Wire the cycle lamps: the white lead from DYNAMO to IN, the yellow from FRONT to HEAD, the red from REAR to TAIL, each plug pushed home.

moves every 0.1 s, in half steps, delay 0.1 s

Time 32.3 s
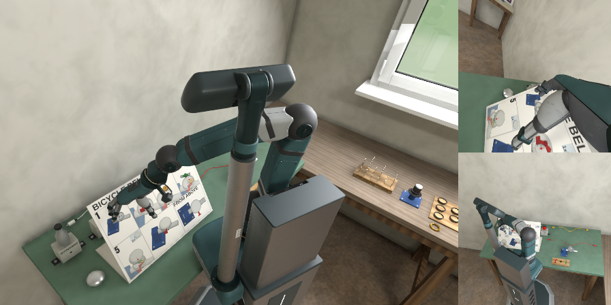C538 R444676391500600499401500486096t515488623i521606624m504606625e555596412

hold
R500498500
R500490500e500490500
R500478500e500478500
R500468500e500466500
R500460500e500460500
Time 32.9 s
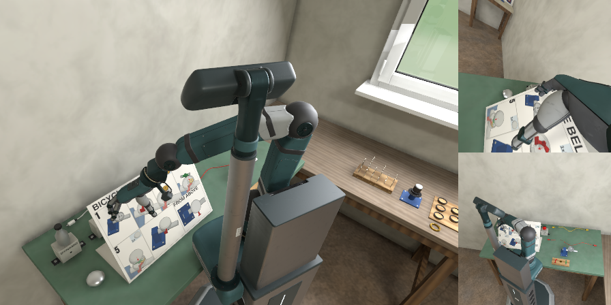C538 R444674391500600499401500486096t515488623i521606624m504606625e555594412

R500450500e502458501
R502448501e504458500
R502450501e502458501
R500456500e500456500
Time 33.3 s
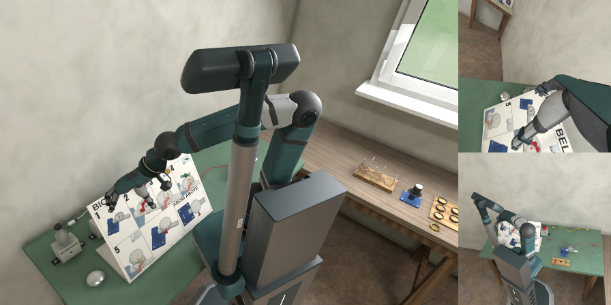C538 R444664391500600499401500485096t515488623i521606624m504606625e556586412

R500458500e498456499
R500458500e500456500
R500454500e500456500
R500454500e500456500
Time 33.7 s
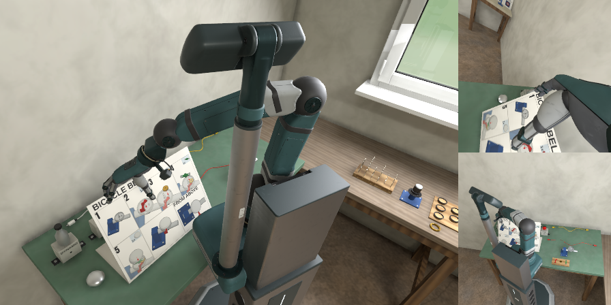C538 R444654391500600499401500486096t515488623i521606624m504606625e556574412

R500458500e500456500
R500458500e500458500
R500460500e500458500
R500458500e500458500
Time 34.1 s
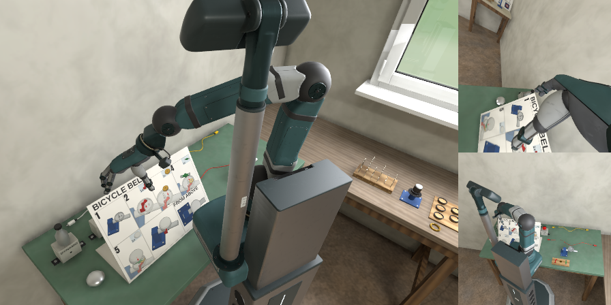C538 R444644391500600499401500485096t515488623i521606624m504606625e556565412

R500458500e500458500
R500458500e500458500
R500458500e500458500
R500460500e500458500
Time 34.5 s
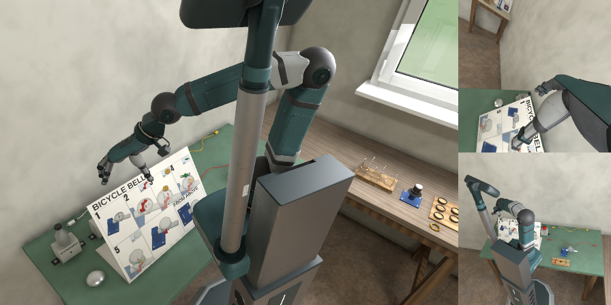C538 R444637391500600499401500485096t515488623i521606624m504606625e556559412

R500458500e500458500
R500458500e500458500
R500458500e500458500
R500464500e498458499
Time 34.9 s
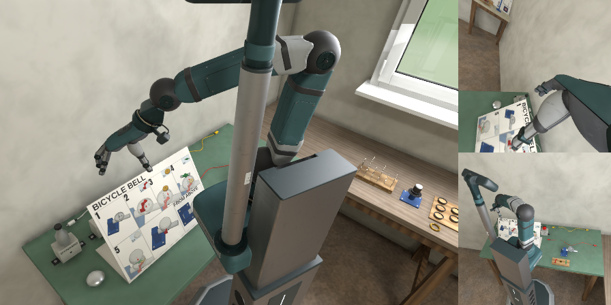C538 R444628391500600499401500485096t515488623i521606624m504606625e556550412

R500474500e496458500
R500484500e496472498
hold
hold
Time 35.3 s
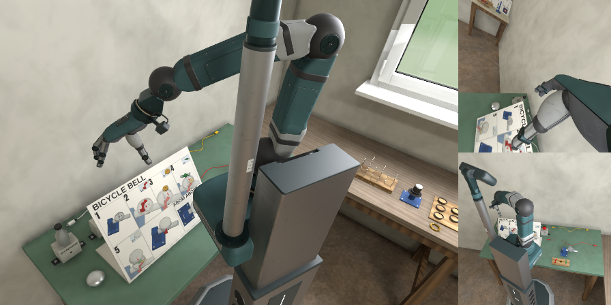C538 R444622391500600499401500485096t515488623i521606624m504606625e555542412

R499504506499504497500t500502501i500498501m500498500
R497510516498508495500t500512501i500488501m500488500
R495524531498514490500t500511501
R493534543497520488500t500513500i500488500m500488500
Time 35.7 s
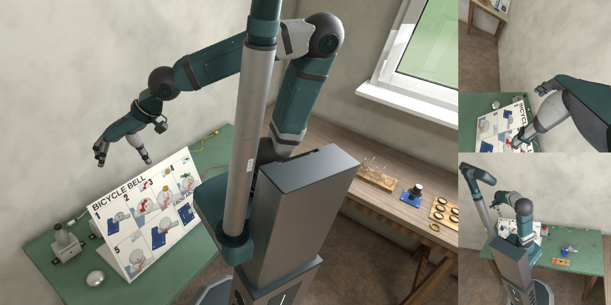C538 R444624393503600498401502489089t515495624i521598626m504600625e552541411

R490544555494526484500t500511500i500490500m500488500
R488550563493530481500t500513500i500488500m500488500
R488554569494532480500t500514500i500488500m500488500
R488554572494532480500t500512500i500489500m500488500
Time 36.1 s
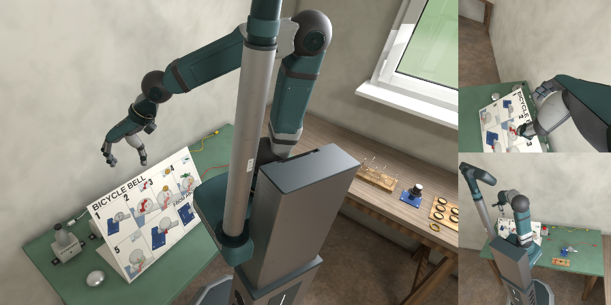C538 R442633403514599493402515509061t515509624i521584626m504585625e542540409

R488554572493532481500t500510500i500488500m500488500
R489556570493532481500t500509500i500488500m500488500
R488556572493532481500t500509500i500494500m500495500
R490556573493532481500t500503500i500496500m500495500
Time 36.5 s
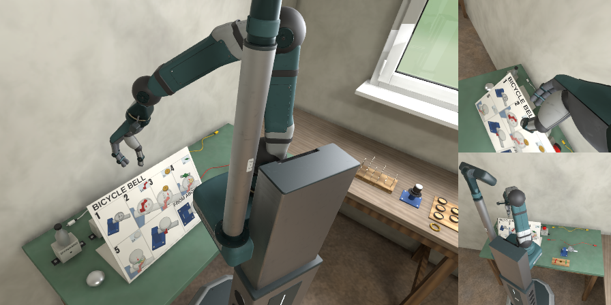C538 R440644415524596484408528528037t515520624i521571626m504572625e531541410

R493558572492534483500t500503500
R496562569492532483500t500501499i500496499
R500570562492530483500t501508498i500493498m500496499
R504576553494526484500t500501500i500500499m500499500
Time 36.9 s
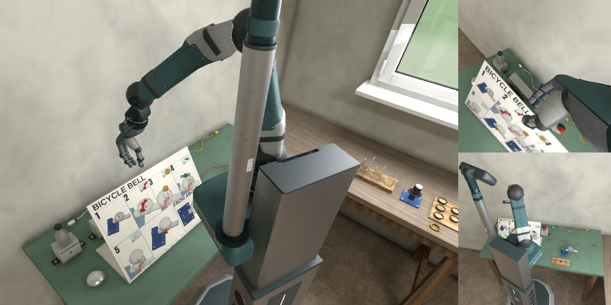C538 R439656428532590472422542546028t515525624i521567625m504568625e515544415

R512574530496518489500i500502501
R521562508498508495500
R520542494m500501500
R511524494
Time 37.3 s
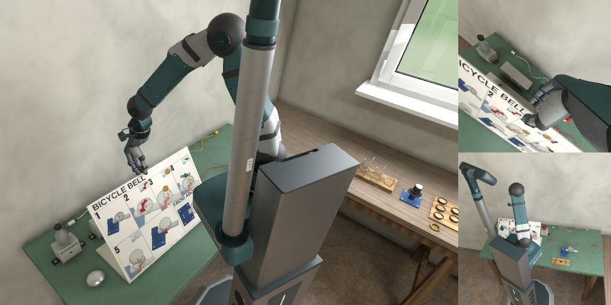C538 R441671434536586464433550554025t515527624i521567625m504566625e504549421

R506512496
hold
hold
R500500500
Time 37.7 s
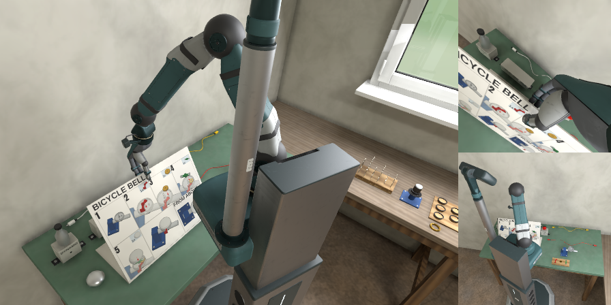C538 R443674433535586464433550554026t515526624i521567626m504567625e502549421

hold
hold
hold
R504498497t500505500i500494500m500495500
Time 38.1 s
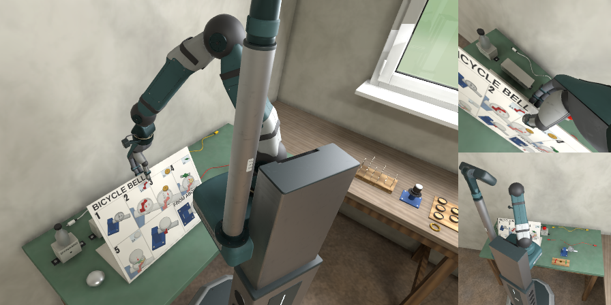C538 R442674433535586464433550554026t515526624i521567626m504567625e502549421

R504496495500498500500
R504496495t500505500i500493500m500495500
Rt500504500i500493500m500495500
Rt500504500i500493500m500495500
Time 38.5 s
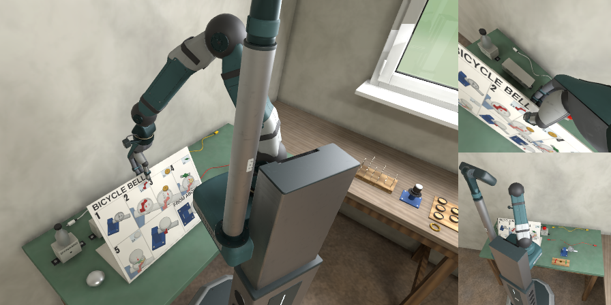C538 R443674433536586465432550554015t515531624i521561626m504562625e503549421

Rt500504500i500493499m500495500
Rt500504500i500493499m500495500
Rt500504500i500498500m500495500
Rt500504500i500499500m500495500
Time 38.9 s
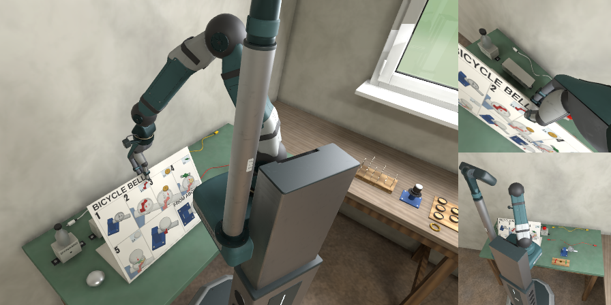C538 R443674433536586464432550554003t516536624i521553626m504555626e503549421

Rt500504500m500495500
R505500498t500505500m500499500
R510500493t501511496i499490496m500496497
R518500486t502523490i498482493m501492495
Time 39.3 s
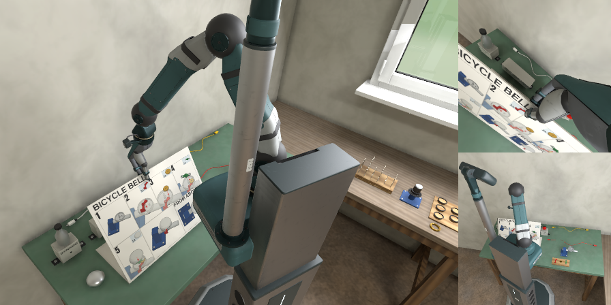C538 R444674432536586464432550554000t515539625i521554626m504554626e503549420

R525500479t504531483i498476488m501487493
R536500470t504530484m501488494
R543498465499502502500t504530484i500477488m500488494
R546498458i499478489
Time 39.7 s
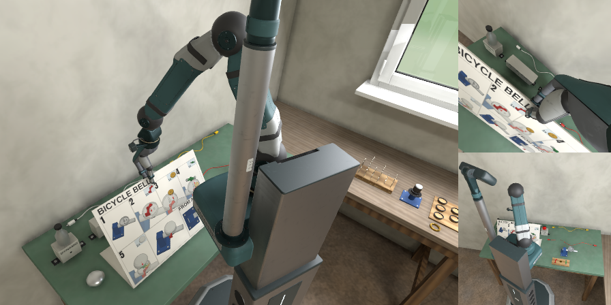C538 R451674426535587464432550554000t515540624i520551625m505552625e509546418

R547500456t504531484
R544500452498498499500
R542500449
R535498444497500501500
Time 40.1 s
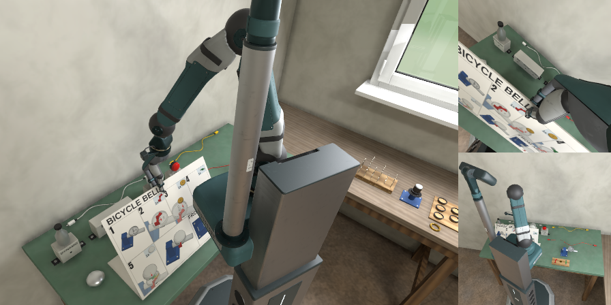C538 R459674418535586464431550553000t515540624i521551625m503552625e514544415

R526498439497500501500
R507498437496500503500
R490500436496500503500
R477500436496502503500
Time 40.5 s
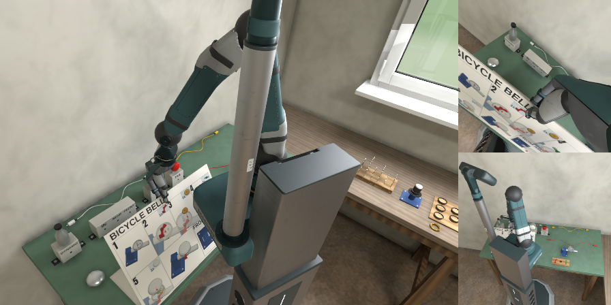C538 R463674406533586462430549552000t515540624i521551625m503552625e519543411

R470500437496502503500
R464498441496502503500
R463498443496502503500
R464498445496504503500
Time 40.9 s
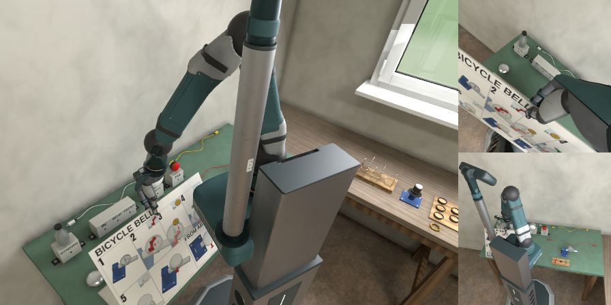C538 R456674394531586460430550551000t515540624i521551625m503552625e515544408

R466500449496504503500
R469500457496504503500
R476498467
R485498475497502501500
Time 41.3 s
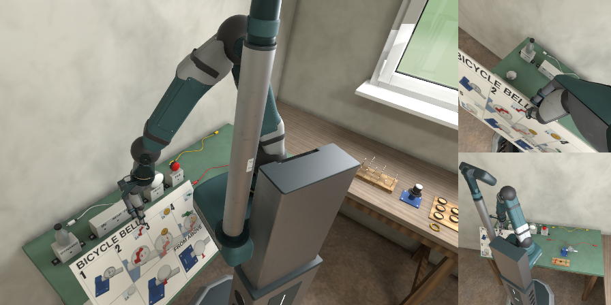C538 R449674385529585457430550552000t515540624i521551625m503551625e510545405

R492498485
R495498491499502502500
hold
hold
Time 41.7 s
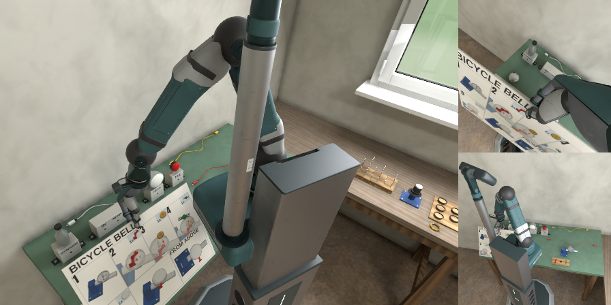C538 R447674382528585456431550552000t515540624i521551626m503551625e508546403

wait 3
R502498496
hold
hold
Rt503531484m502490495
hold
Rt501527487i498481491m502492496
Rt501521491i499488495m502493496
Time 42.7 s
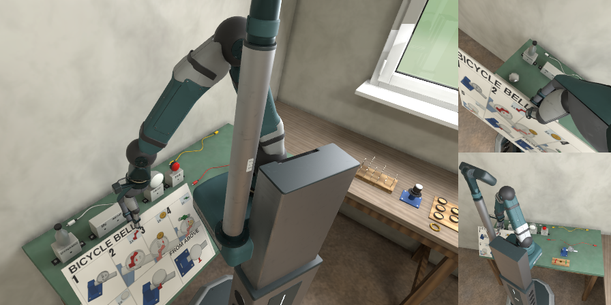C538 R448674382528585456431550552000t515540624i521551626m503551625e509546403

Rt499500501i500512503m502487483
Rt499472504i498536503m502487465
Rt498455500i496549499m502492455
Rt499459497i495541496m501500463
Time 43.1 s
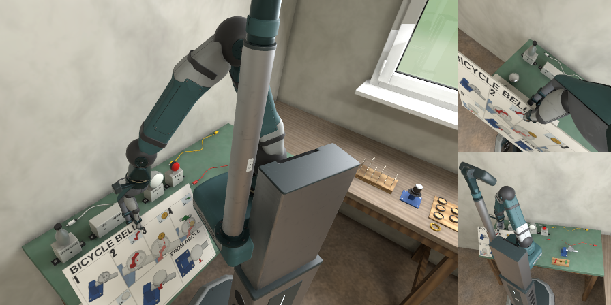C538 R448674382528585456431550552029t514517628i520582629m506540593e509546403

Rt501471495i495522495m501504481
Ri497512497
hold
hold
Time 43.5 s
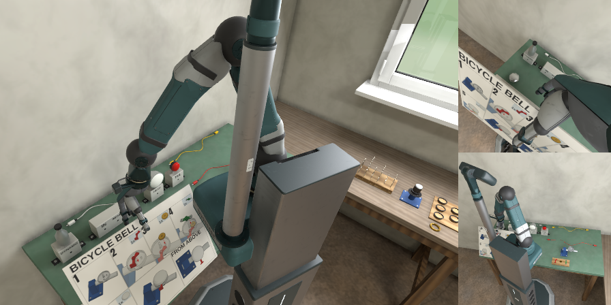C538 R448674382528585456431550552070t515489623i515604624m507544574e509546403

hold
Ri500501500
hold
hold
hold
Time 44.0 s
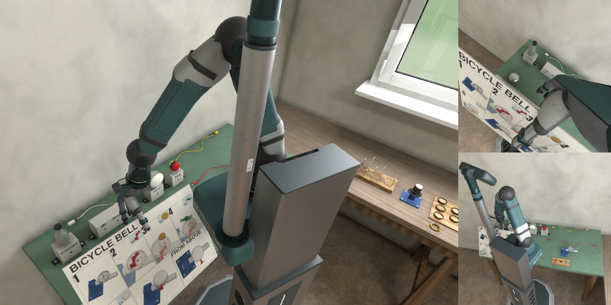C538 R448674382528585456431550552072t515488623i515606623m507544574e509546403

R497490505500502500500t500517502i500488502
R491480514500504500500
R476472528500506504500t500515501i500487501
R458472542500508509500t500509500i500489500
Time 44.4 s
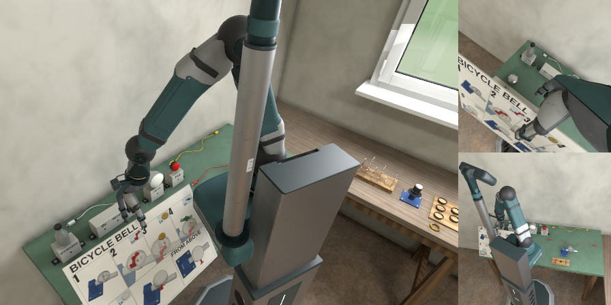C538 R445670384526586455431549554050t515504625i515593626m507544574e511545405

R436482556500510513500t500510500i500489500
R421496565500508518500t500513500i500489500
R416514567501508521500i500489500
R418528568503506521500t500509500i500489500
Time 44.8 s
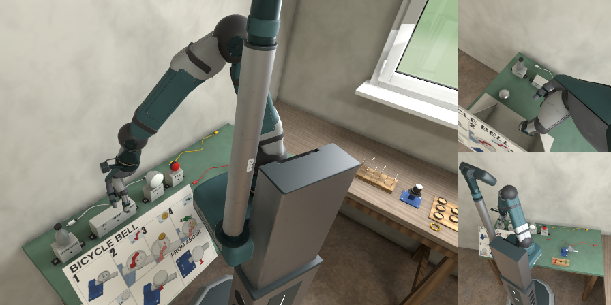C538 R432668395515588454430542558033t515514625i515582626m507544574e508546407

R421542565503506521500t500508500i500488500
R425550562504506524500t500509500i500489500
R427558561504506524500t500503500i500494500
R428562559505506522500t500505500i500496500
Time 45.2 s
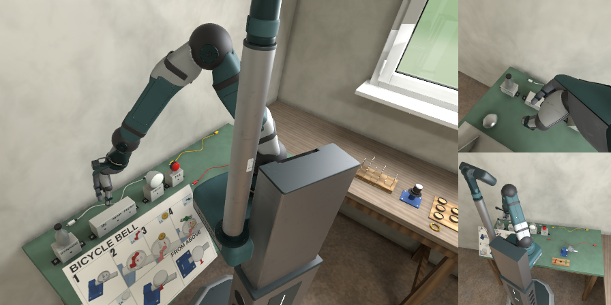C538 R413679408498590457427528562016t515525625i515567626m507543574e491555412

R429564557505506522500t500503499i500496499
R432568556505506522500t501509498i501491498m500500498
R435572554504506524500t500502500i500499500m499500500
R438578553504508524500
